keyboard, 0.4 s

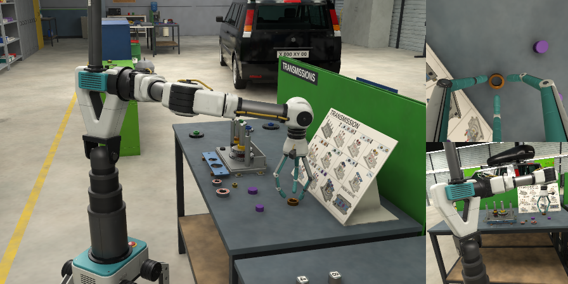R 270 628 1321, 0 100 0, -67 0 74, 48, tips 0 -30 200, 26 15 200, -26 15 200. Base. Camera 665, 0 32 95, 100 0 0

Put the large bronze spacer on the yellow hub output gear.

> f12
